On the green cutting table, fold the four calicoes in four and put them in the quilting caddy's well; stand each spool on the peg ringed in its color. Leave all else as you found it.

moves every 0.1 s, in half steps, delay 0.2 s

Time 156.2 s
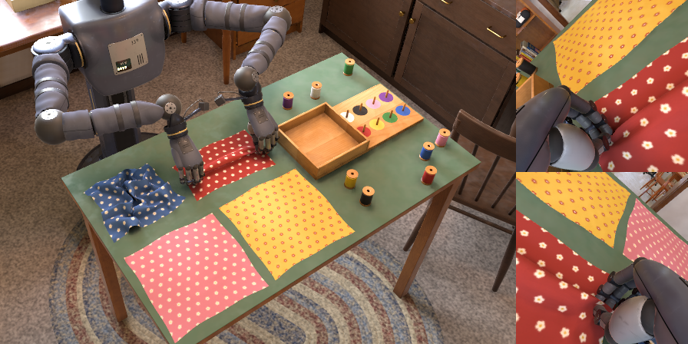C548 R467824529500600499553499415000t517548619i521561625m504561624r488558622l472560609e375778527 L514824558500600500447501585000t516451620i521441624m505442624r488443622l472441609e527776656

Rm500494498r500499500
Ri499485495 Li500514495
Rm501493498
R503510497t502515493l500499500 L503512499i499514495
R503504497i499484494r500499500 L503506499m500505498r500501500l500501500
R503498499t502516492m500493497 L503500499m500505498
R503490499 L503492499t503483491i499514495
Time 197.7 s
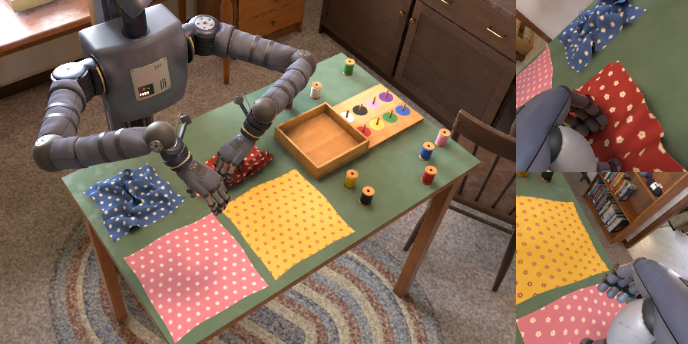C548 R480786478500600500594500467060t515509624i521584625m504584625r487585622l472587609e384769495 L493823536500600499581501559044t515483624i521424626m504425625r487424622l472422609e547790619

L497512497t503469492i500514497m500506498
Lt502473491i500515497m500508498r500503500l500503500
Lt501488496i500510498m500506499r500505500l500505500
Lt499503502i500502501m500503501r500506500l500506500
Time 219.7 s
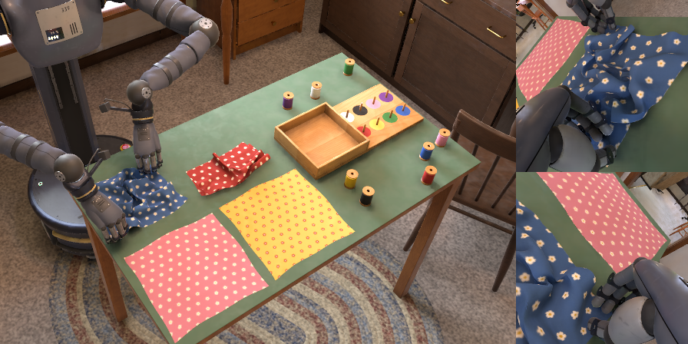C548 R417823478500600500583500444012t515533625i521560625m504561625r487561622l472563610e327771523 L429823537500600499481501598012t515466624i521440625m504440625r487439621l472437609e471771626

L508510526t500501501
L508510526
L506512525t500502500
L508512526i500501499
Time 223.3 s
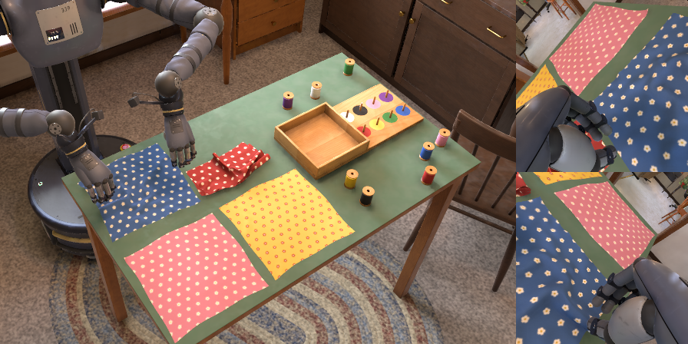C548 R408809501500600500576500435012t515534625i521561626m504560626r487560622l472562610e310765520 L454810531500600501469499595012t515467624i521440625m504439625r487439621l472437609e474763629

R484524541500504500500 L532522439500496500500
R487532538500504500500 L526528441499496497500
R489538532502504501500 L521536444499494497500
R492540523502504501500 L512540451
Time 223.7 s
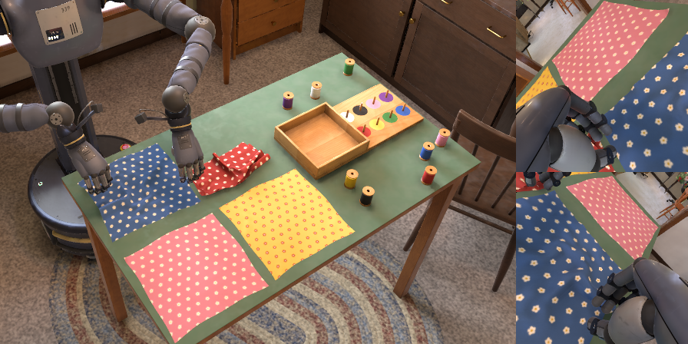C548 R403813511500600499574500433012t515534625i521561626m504560626r487560622l472562610e306767520 L461813518500600501466499594012t515467624i521440625m504439625r487439621l472437609e468765620

R495540513 L507540462500498500500
R498532506 L500536475
R501524503 L500530483
R502516501 L499520489
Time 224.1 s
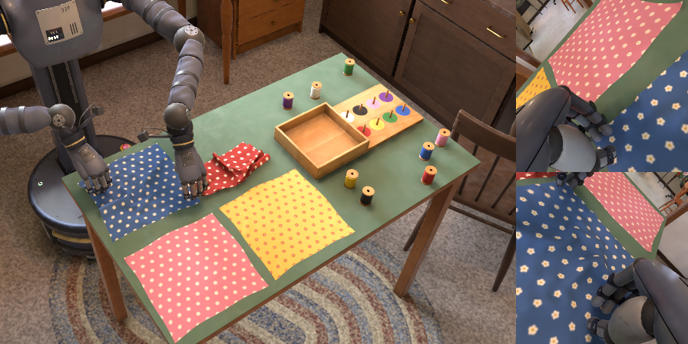C548 R402821516500600500572500431012t515534625i521561626m504560626r487560622l472562610e305771521 L463820510500600501464499593012t515467624i521440625m504439625r487439621l472437609e461768611

hold
hold
hold
hold
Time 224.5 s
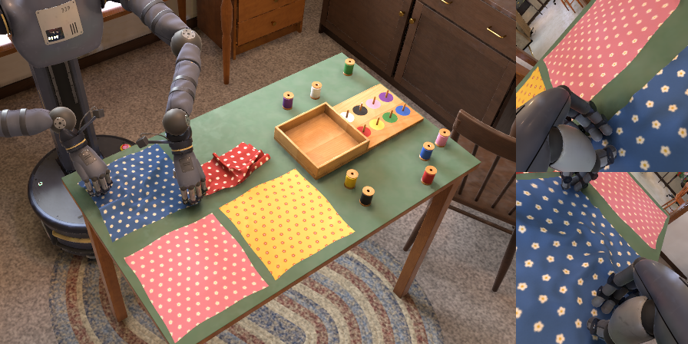C548 R401823516500600500572500431012t515534625i521561626m504560626r487560622l472562610e304772522 L462823509500600501464500593012t515467624i521440625m504439625r487439621l472437609e458770609

hold
hold
L504504495
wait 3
L504506495
L504508495
R503506497 L502510494
L502512494i500499500
L502514494
R501506496
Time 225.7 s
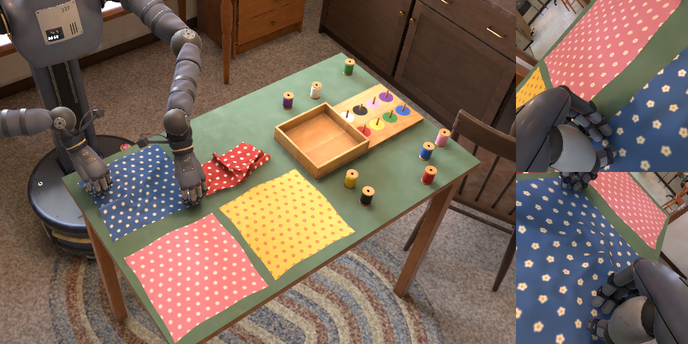C548 R401823516500600500572500431012t515534625i521561626m504560626r487560622l472562610e305772522 L462823509500600500464500593012t515467624i521440625m504439625r487439621l472437609e458770609

R498508499
R496506501 L504512495t501497499i500501500m500501500r500505500l500505500
R492506504 Lt501492498i500503499m500502499
R488506504 Lt501490497i500504499
R485506506 Lt501493498
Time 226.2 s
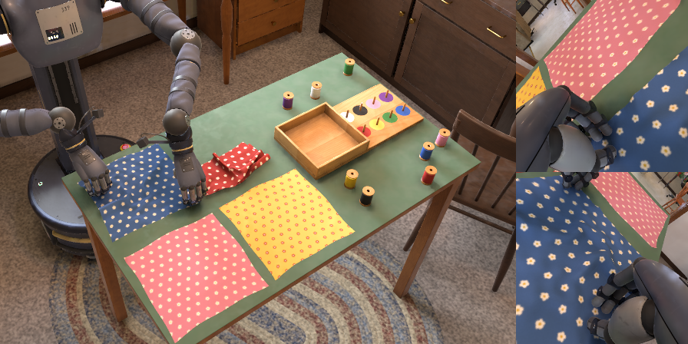C548 R401823517500600500572500431012t515534625i521561626m504560626r487560622l472562610e304773522 L462823509500600500464500593012t515467624i521440625m504439625r487440622l472438609e458770609

R485506507t500499500 Lt500497499
R485508507 L499512497t500501500r500501500
R483508507t499498500i500499500 L496512499t499502501i500499500l500501500
R480508504i500499499 L489512501t499503502i500498501m500500501
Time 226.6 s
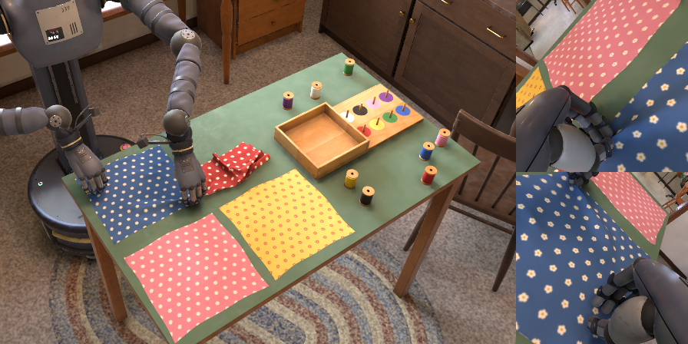C548 R398823518500600500572500431011t515535625i521561626m504560626r487560622l472562610e301773522 L462824509500600500464500593000t516458621i521444624m504441624r487444621l472442609e458770609

R480508504t499498500 L482512502t499503501
R478508503 L476512502
R475508504t499497500 L475512504t500502501r500501500l500501500
R473508504 L475512504t500502501
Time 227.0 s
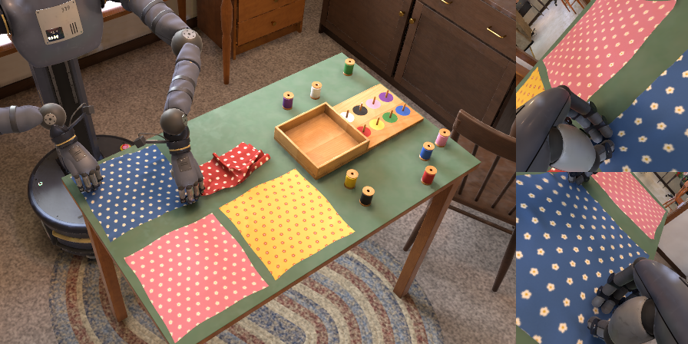C548 R393823520500600500572500431011t515534624i521560625m504560625r487560622l472562610e297773522 L460824509500600500464500593003t515461623i521443624m504441624r487445621l472443609e459770610

R475508504 L473512504
R476508502 L473514504r500501500
R476508502t500501500i500501500r500496500l500496500 L473514504i500499501
R475508504t501505499i500499500m500498500r500495500l500495500 L473514505t500502501
